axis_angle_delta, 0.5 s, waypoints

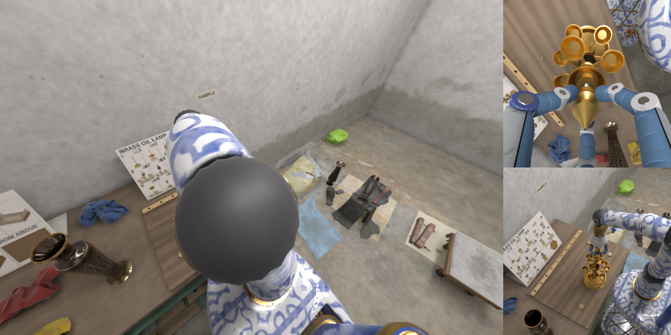R 366 12 338, 1 0 -100, -54 84 -1, 21, tips 0 -19 145, 15 9 145, -15 9 145. Base. Camera 3 104 826, 53 -40 -75, -60 -80 0

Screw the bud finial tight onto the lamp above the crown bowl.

position: 0.0 -0.1 -1.9; rotation: -0.33 -0.83 -0.45 0.1; gripper: 0.6; thumb: 0.0 1.4 -0.7; index: -1.6 -1.1 -1.0; middle: 1.6 -1.1 -1.0
